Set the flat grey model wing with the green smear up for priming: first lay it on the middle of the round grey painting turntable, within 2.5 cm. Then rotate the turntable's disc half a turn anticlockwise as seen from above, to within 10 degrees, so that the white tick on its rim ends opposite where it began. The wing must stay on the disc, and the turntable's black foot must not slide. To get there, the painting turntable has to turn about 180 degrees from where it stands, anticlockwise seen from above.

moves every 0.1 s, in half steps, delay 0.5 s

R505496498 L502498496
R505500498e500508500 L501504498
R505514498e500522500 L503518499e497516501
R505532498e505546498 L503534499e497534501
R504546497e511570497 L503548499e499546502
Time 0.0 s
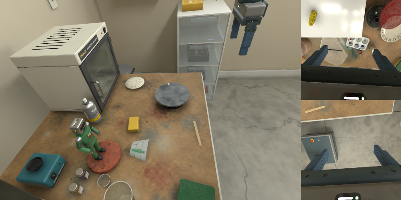C544 R563569377500600500514500599110e643476397 L453573199500600500514500599110e540539187

R503548499e500552500 L501548498e497550501
R503536499e495534502 L501538498e497540501
Re495514502
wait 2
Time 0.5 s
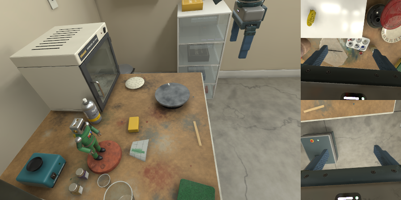C544 R563574377500600500514500599110e644482397 L453578199500600500514500599110e540544187

hold
hold
hold
hold
hold
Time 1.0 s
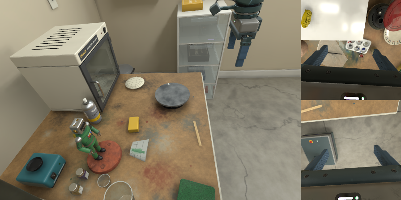C544 R563579377500600500514500599110e643486397 L453583199500600500514500599110e540549187

hold
R497496494502504501462
R484498487501510503500
R469502477502516505500
R449504468503524506500
R429506455502532508500
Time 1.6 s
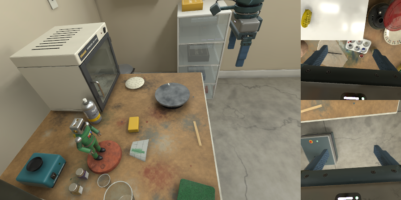C544 R563579377500600500514500599110e643486397 L453583199500600500514500599110e540549187

R409508445502538508500
R397510438502544508500
R390510434502546510500
R391510433502548510500
R393512433502548510500
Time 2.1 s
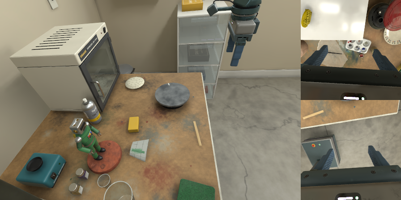C544 R557580374497600501524500597072e646522388 L453583199500600500514500599110e540549187

R393514433500548509500
R392516435498548508500
R392518435497548505500
R392520435497546505500
R393522433496546503500
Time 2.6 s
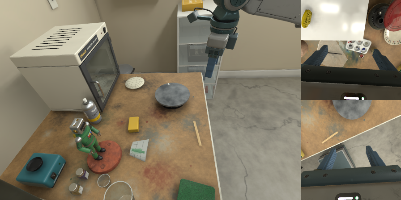C544 R535582362492600503553502585072e624558361 L452583199500600500514500599110e540549187

R394526434496546503500
R396528435495548502500
R398532436496548500500
R399536439494548499500
R401542440495546497500
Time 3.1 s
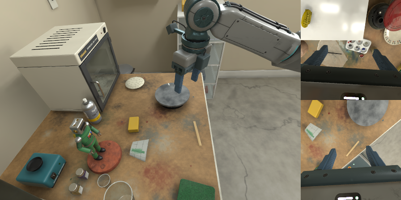C544 R515586350489599505576505565072e604568340 L453583199500600500514500599110e540549187

R402546441493546496500
R409554442494548494500
R416558446494546494500
R426564451494544494500 L503496499
R437564462496540495500
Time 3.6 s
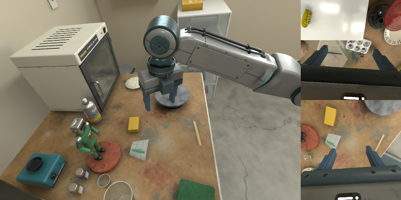C544 R491594336492600504595507532072e579565318 L453583199500600500514500599110e540549187

R454558471496532495500
R469546481497524496500
R485528490
R496512495500508500500
hold
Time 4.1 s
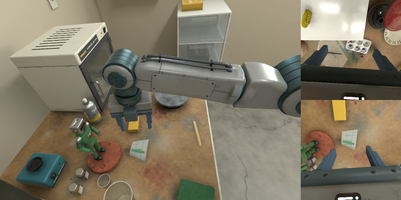C544 R472606324498600501600502500072e562554309 L453583199500600500514500599110e540549187

hold
hold
hold
hold
R504496502
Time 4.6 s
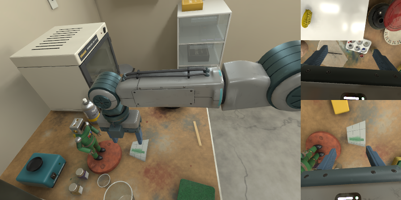C544 R467614321500600500599500486072e557549307 L453583199500600500514500599110e540549187

R504494502
hold
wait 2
R515508506
R526524511
R534548516
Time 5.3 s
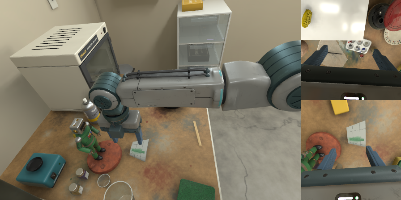C544 R467614321500600500599500486072e557549308 L453583199500600500514500599110e540549187

R533566515
R524572511
R513566505
R506552501
R504538500
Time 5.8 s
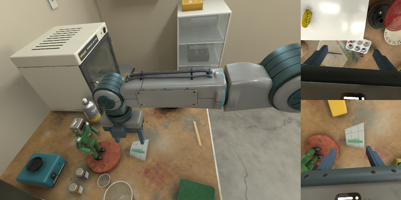C544 R469616322500600501599500486072e558551308 L453583199500600500514500599110e540549187

R503522499
R503512499
hold
hold
hold
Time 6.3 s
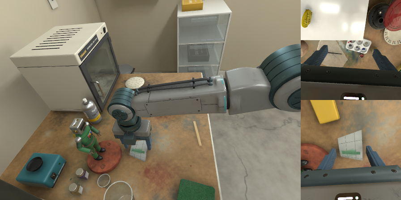C544 R472630324500600500599500486072e559551309 L453583199500600500514500599110e540549187

R503496499500500500484
hold
hold
hold
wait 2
R503496499500500500496
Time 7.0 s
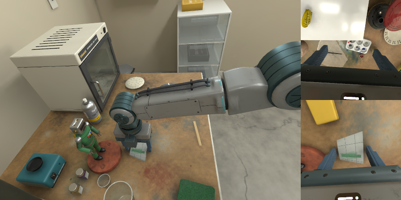C544 R472632324500600500599500486072e558550309 L453583199500600500514500599110e540549187

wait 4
R505496498
hold
hold
hold
R504480500
R505462503
R510438510
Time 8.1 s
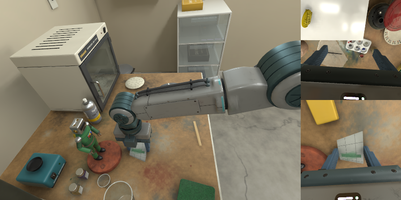C544 R472632324500600500599500486059e558551309 L453583199500600500514500599110e540549187

R517420523
R532414547
R545416572
R560434596
R568454611
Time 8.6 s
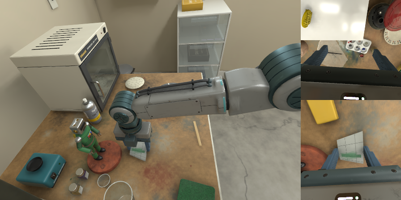C544 R473629324500600500599500486059e561553309 L453583199500600500514500599110e540549187

R573474618
R575486622
R575490622
R574494621
R574498621
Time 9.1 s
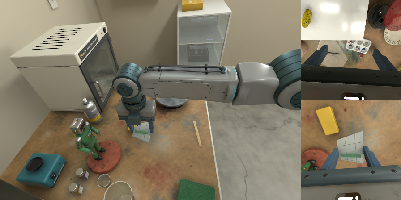C544 R479615334500600500599500485059e568558316 L453583199500600500514500599110e540549187

R572502620
R569514609
R558524595
R545534572
R532538551
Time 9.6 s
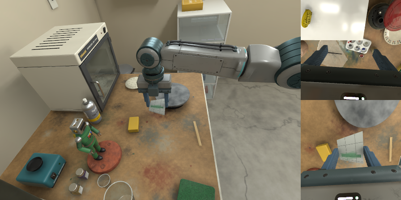C544 R495612362500600500599500486059e583560337 L453583199500600500514500599110e540549187

R521536529
R513530514
R507520504
R504510502500498500540
R503504499500498500540
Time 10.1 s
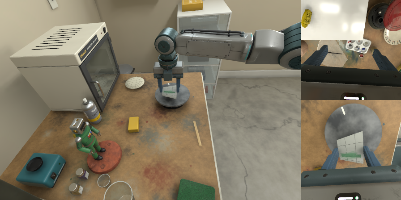C544 R506616381500600500599500486059e591558348 L453583199500600500514500599110e540549187

R503498499500500500540
R501498498500500500540
R501496498500500500537
hold
hold
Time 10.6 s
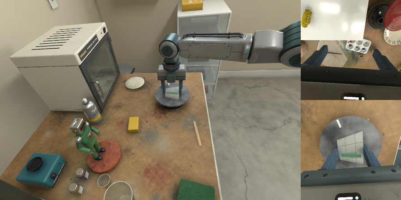C544 R509622386500600500599500486059e591558349 L453583199500600500514500599110e540549187

hold
hold
hold
R501500498
R501504498
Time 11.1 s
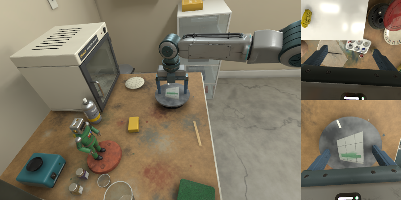C544 R509623386500600500599500486110e591558349 L453583199500600500514500599110e540549187

R502506496500492500500
R502506496499478502500
R502504496500456500500
R501502498500432500500
R501502498500410500500
R501502498500392500500
R501502498500382500500
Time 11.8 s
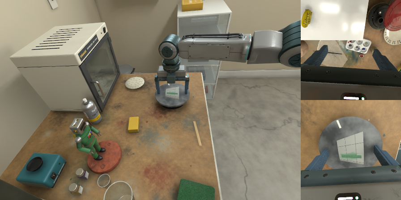C544 R509623386500600500599500488110e591558349 L453583199500600500514500599110e540549187

R501502498500376500500
R501500498500374500500
R501500498500374500500
R501502498500374500500
R501502498500374500500
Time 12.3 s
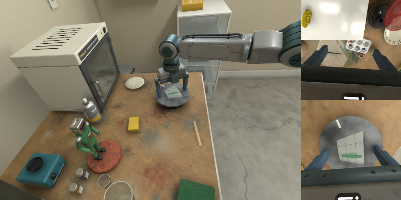C544 R508623386500600500591500542110e591557349 L453583199500600500514500599110e540549187

R502502496500374500500
R502500496500374500500
R502502496500374500500
R502502496500374500500
R502502496500374500500
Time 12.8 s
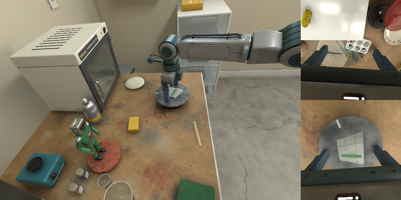C544 R508623385500600500533500594110e591557349 L453583199500600500514500599110e540549187

R504500497500378500500
R504502497500386500500
R504502497500402500500
R504502497500422500500
R504502497500446500500
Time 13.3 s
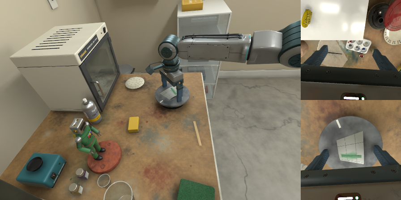C544 R508623385500600500440500580110e590557348 L453583199500600500514500599110e540549187

R503502499500470500500
R503502499500486500500
hold
hold
hold
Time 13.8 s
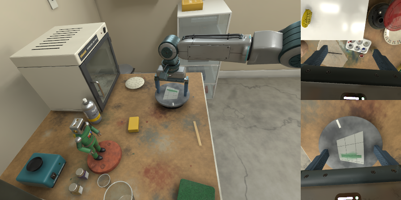C544 R508623385500600500402500521110e591558348 L453583199500600500514500599110e540549187

R503482499
R504464497
R507434495
R515414490
R522402485
R527402478
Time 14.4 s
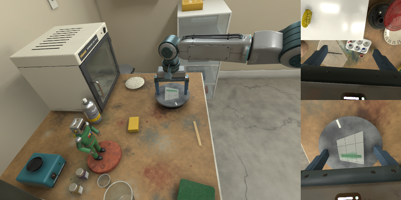C544 R508623385500600500401500512110e591558348 L453583199500600500514500599110e540549187

R528416477
R527434478
R520458484
hold
hold
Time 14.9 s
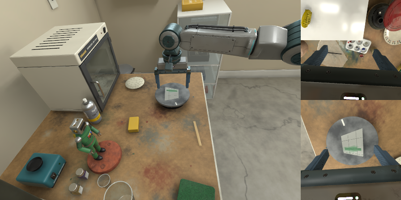C544 R510609383500600500401500512110e597558352 L453583199500600500514500599110e540549187

hold
hold
hold
hold
R499496497
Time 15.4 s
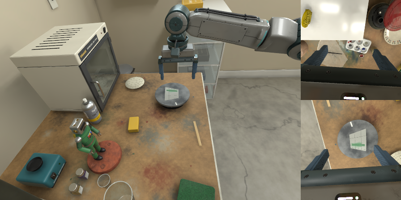C544 R514599380500600500401500512110e601557355 L453583199500600500514500599110e540549187

hold
hold
hold
hold
hold
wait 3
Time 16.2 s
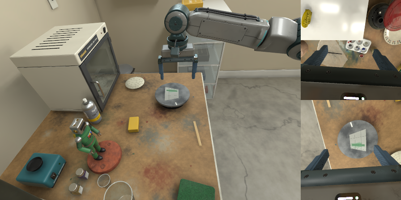C544 R514599380500600500401500512110e600557355 L453583199500600500514500599110e540549187

hold
hold
hold
hold
hold
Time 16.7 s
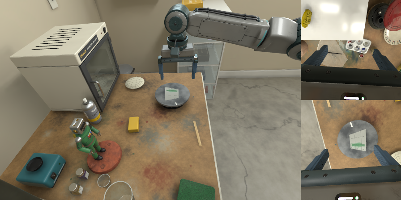C544 R514599380500600500401500512110e600557355 L453583199500600500514500599110e540549187

hold
hold
hold
hold
hold
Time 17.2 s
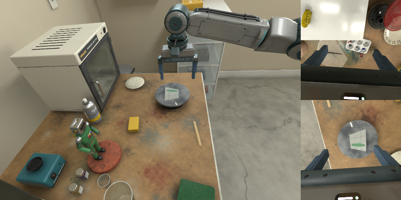C544 R514599380500600500401500512110e600557355 L453583199500600500514500599110e540549187

done
